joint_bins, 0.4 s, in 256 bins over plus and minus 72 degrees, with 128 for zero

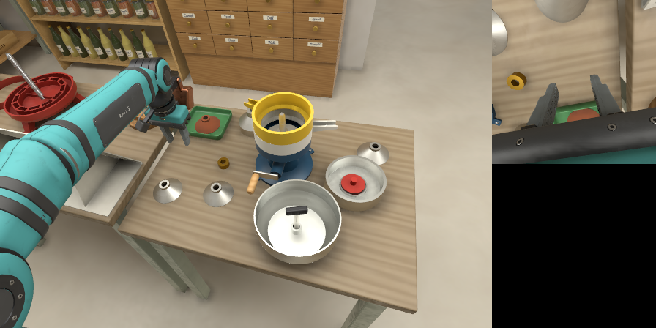R joints -3 18 88 0 73 10, 831 41 96, 1 -1 -100, 13 99 0, 46. Camera 274 -343 721, 60 20 -78, 18 -98 -12

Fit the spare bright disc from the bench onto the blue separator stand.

125 115 147 128 122 127 107
